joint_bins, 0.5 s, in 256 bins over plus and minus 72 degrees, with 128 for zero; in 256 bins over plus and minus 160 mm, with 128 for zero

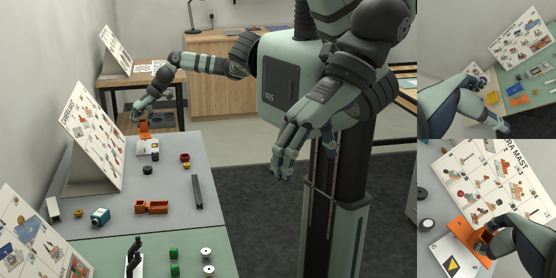R joints 132 128 65 90 64 8 -119, 280 -619 114, 3 -1 -100, 98 -20 3, 24, tips 13 21 104, 19 58 105, 5 58 105, -8 36 47. L joints 154 -10 -77 113 -72 -22 -13, 397 396 442, 0 0 -100, -100 0 0, 81, tips 13 10 103, 18 -89 104, 3 -89 105, -11 -90 102. Torso joints 820. Base. Camera 750 774 710, -43 -80 -42, -87 49 -3

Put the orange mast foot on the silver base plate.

131 129 120 120 118 134 133 30 128 128 128 128 128 128 128 128 128 128 128 128 128 128 128 128 128 128 128 255 128 128 128 128 128 128 128 128 128 128 128 128 128 128 128 128
